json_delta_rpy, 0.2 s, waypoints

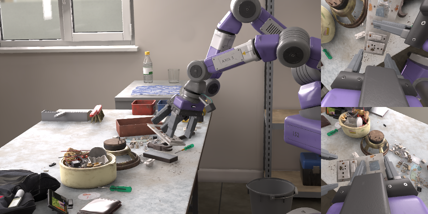R 531 -386 115, 83 -10 -55, 4 -97 24, 54. L 520 -271 109, 24 -22 -95, -97 -9 -22, 64. Camera 1349 1157 572, -46 -86 -22, -88 48 -3

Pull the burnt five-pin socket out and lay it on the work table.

{"right": {"position": {"x": 0.2, "y": -0.1, "z": -0.1}, "rotation": {"roll": 0.1, "pitch": 0.0, "yaw": 0.0}, "grip": 0.43}, "left": {"position": {"x": 3.8, "y": -7.6, "z": -13.1}}}
